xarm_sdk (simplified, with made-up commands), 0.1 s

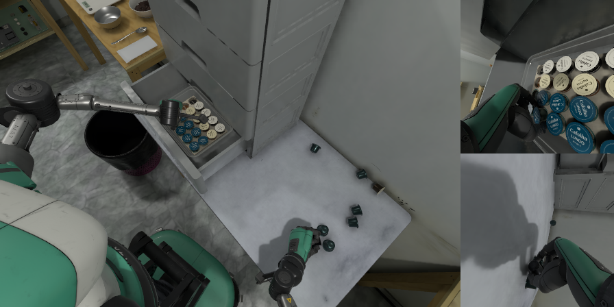R 455 -339 18, 53 -58 -62, 74 67 0, 12, tips 15 28 124, 16 67 125, 6 43 72, -9 40 64, -21 39 58. L 509 285 56, -21 21 -96, -81 -58 5, 19, tips 15 -23 124, 15 -70 125, 7 -45 63, -10 -43 56, -22 -42 51. Base. Camera 235 -205 850, 33 28 -90, 60 -80 -3
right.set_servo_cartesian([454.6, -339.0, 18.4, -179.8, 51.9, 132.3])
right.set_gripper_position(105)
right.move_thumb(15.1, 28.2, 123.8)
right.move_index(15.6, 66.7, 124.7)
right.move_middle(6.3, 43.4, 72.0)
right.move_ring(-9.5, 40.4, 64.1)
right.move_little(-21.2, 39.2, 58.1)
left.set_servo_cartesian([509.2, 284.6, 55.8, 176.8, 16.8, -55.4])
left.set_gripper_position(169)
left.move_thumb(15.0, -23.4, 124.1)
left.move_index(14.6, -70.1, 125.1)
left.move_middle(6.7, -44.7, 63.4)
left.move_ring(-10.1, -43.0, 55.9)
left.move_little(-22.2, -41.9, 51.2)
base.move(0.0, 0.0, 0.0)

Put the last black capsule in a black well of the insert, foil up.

right.set_servo_cartesian([454.8, -339.1, 30.0, -179.9, 51.9, 132.1])
right.set_gripper_position(0)
right.move_thumb(16.1, 38.2, 121.8)
right.move_index(16.9, 58.5, 122.7)
right.move_middle(6.3, 43.4, 69.0)
right.move_ring(-9.5, 40.4, 61.1)
right.move_little(-20.2, 39.1, 55.1)
left.set_servo_cartesian([509.3, 284.5, 58.5, 176.7, 16.8, -55.4])
left.set_gripper_position(251)
left.move_thumb(15.0, -17.8, 124.0)
left.move_index(15.6, -79.1, 125.1)
left.move_middle(6.7, -43.7, 68.9)
left.move_ring(-10.1, -41.0, 61.9)
left.move_little(-22.2, -40.9, 55.2)
base.move(0.2, 0.1, 0.0)
